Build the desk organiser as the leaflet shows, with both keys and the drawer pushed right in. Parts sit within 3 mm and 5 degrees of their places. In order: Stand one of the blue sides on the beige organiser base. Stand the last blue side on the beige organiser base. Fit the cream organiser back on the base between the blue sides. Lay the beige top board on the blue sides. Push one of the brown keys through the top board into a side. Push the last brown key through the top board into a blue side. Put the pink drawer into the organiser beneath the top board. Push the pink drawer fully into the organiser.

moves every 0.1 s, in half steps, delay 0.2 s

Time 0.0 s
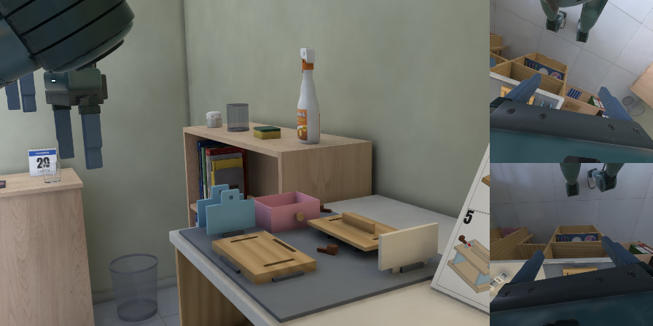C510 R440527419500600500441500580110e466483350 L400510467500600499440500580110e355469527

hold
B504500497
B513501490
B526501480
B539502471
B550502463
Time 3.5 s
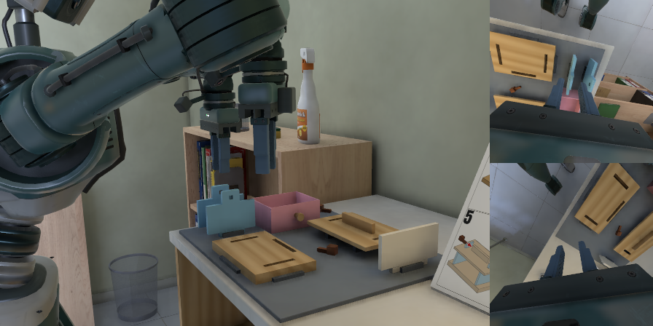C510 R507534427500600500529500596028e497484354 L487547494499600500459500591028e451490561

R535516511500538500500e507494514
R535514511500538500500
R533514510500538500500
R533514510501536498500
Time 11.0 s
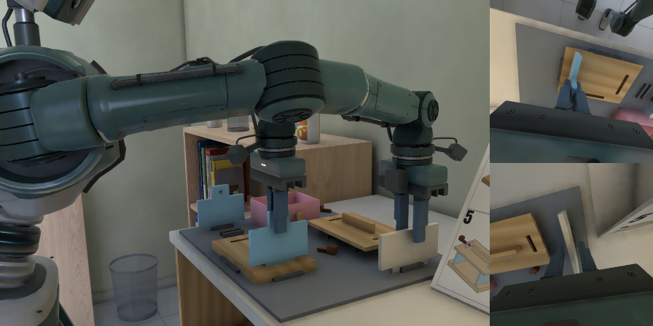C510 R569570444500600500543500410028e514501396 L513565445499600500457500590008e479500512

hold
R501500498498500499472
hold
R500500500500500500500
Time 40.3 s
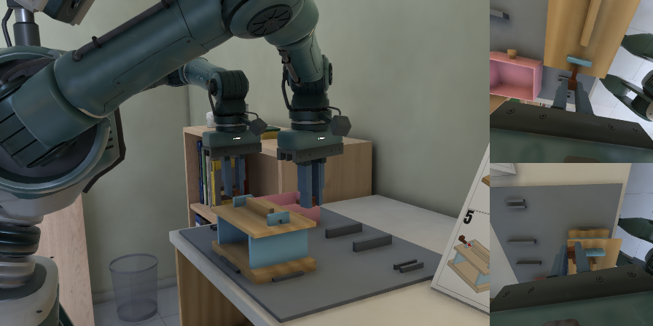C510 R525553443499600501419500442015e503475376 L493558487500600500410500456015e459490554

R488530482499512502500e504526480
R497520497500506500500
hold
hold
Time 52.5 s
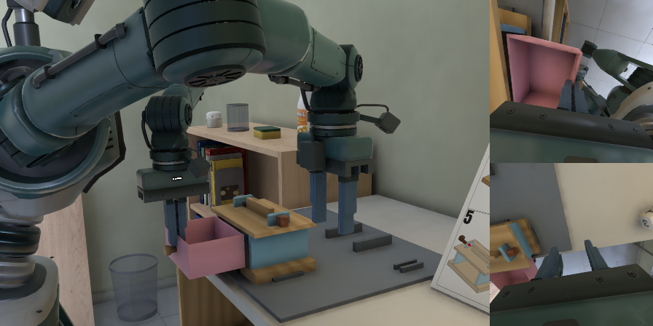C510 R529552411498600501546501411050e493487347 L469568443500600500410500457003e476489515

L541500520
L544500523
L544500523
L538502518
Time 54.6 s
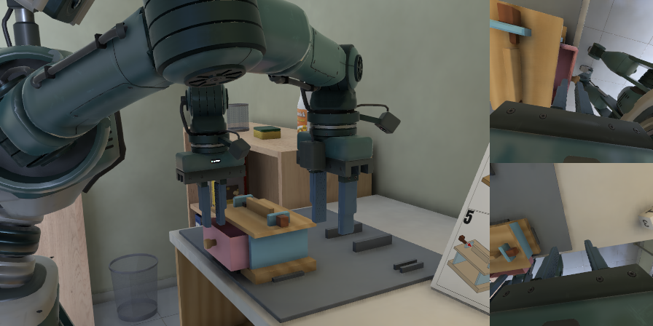C510 R529552411498600501546501411050e493487347 L484562451500600500410500457015e474487523

L465528485
L482544492
L496546498
L509538504
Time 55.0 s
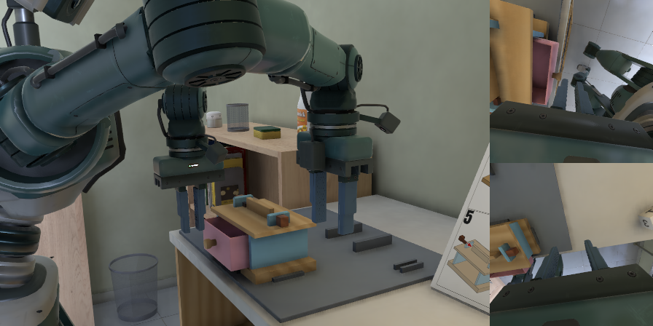C510 R529552411498600501546501411050e493487347 L475564447500600500410500457015e475487519

L518524508
L529512514
L534504517
L536502518
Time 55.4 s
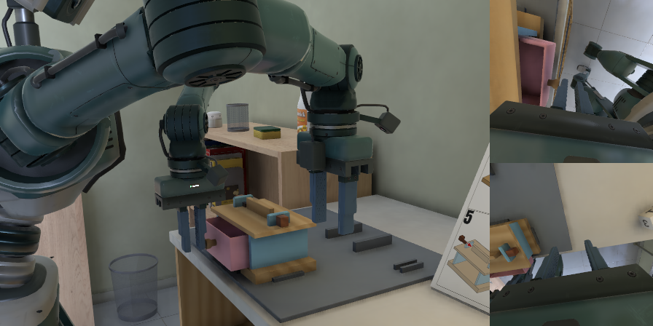C510 R529552411498600501546501411050e493487347 L476572447500600500410500457015e476491518

L529502514
L521500511
L514500508
hold
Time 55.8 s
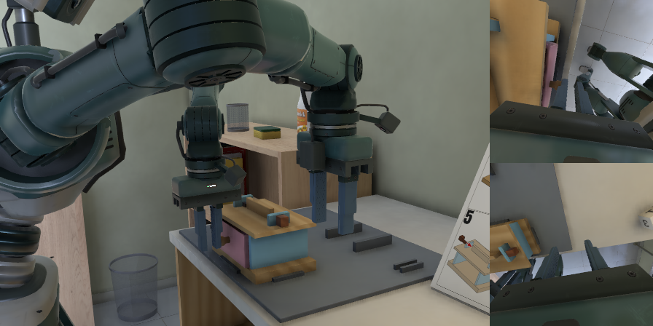C510 R529552411498600501546501411050e493487347 L483573450500600500410500457015e476493521

hold
L493490497
L485476494
L484456497
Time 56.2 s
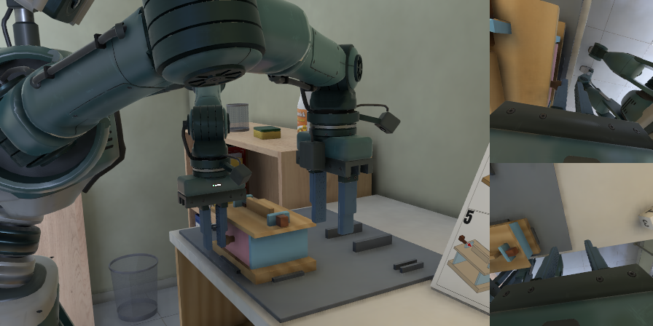C510 R529552411498600501546501411050e493487347 L485573451500600500410500457015e476493522

L487436505500500500535
L484422522
L479416539
L470426559e460454563
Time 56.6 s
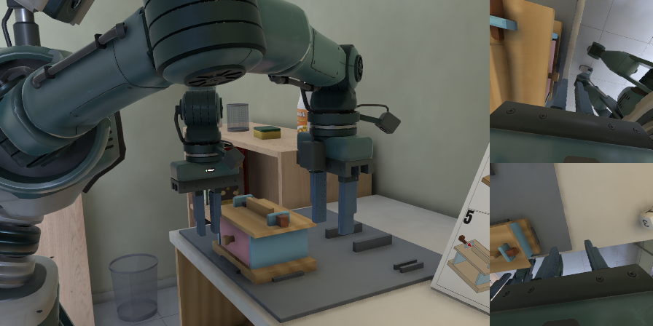C510 R529552411498600501546502411050e493487347 L482566451500600500410500457015e474488523

L465438572
L463446576
L465452572
L474466556
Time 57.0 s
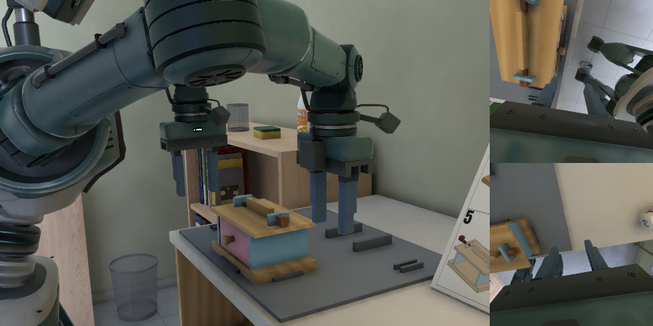C510 R529552411498600501546502411050e493487347 L476548462500600500410500457050e466479536

L482478536
L492490518
hold
hold
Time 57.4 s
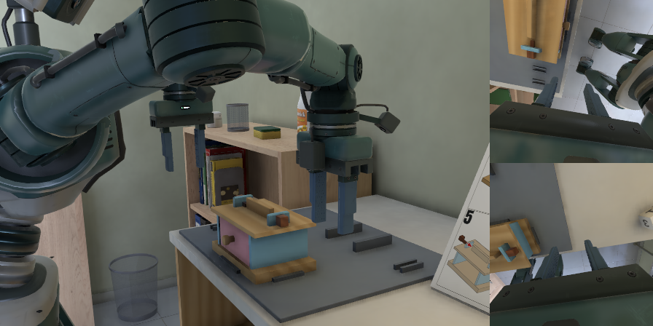C510 R529552411498600501546501411050e493487347 L471541474500600500410500457050e457477548

hold
hold
hold
hold
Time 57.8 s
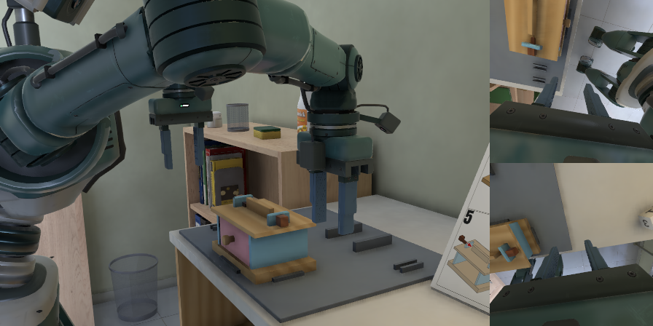C510 R529552411498600501546501411050e493487347 L470540475500600500410500457050e457477549

hold
hold
hold
hold
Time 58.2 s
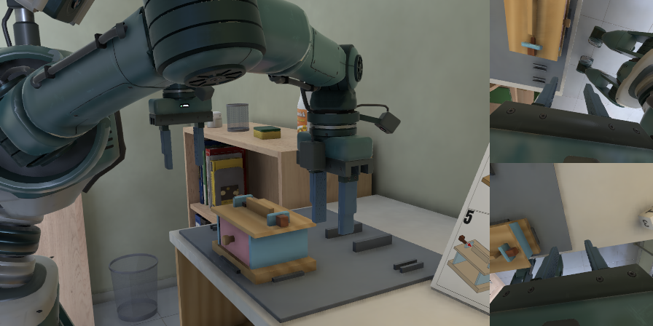C510 R529552411498600501546501411050e493487347 L470540475499600500410500457050e457477549

done
